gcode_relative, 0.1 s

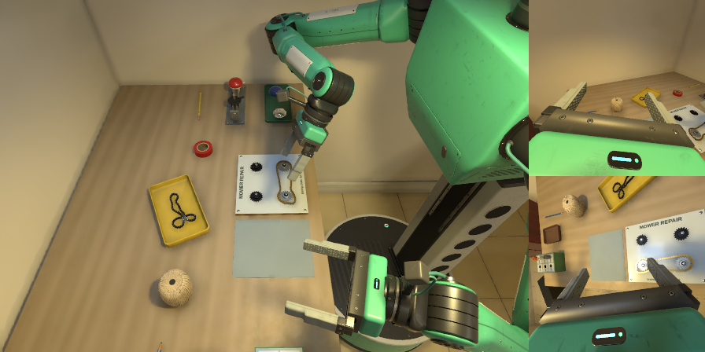R 446 -34 196, 47 27 -84, -2 -95 -31, 110. L 489 298 312, 90 -42 -7, -43 -88 -20, 110. Camera 571 488 803, -8 -62 -78, -99 13 -1

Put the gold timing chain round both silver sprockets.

M2
